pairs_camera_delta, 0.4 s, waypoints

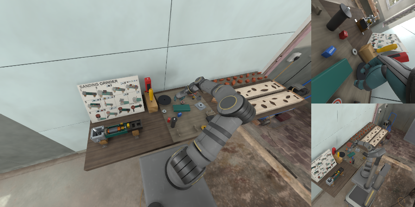R 171 -26 796, -3 41 91, -99 11 -8, 15, tips 12 20 104, 13 59 105, 6 37 62. Base. Camera 676, 0 -65 -76

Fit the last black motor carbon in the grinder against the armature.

position x=+144 y=-47 z=+62 rotation rx=+9.0 ry=+0.4 rz=+2.9 grip=+1 thumb thumb_x=+0 thumb_y=+0 thumb_z=+0 index index_x=+0 index_y=+1 index_z=+0 middle middle_x=+0 middle_y=+0 middle_z=+0 | base forward=+0 left=+0 turn_left=+0.0
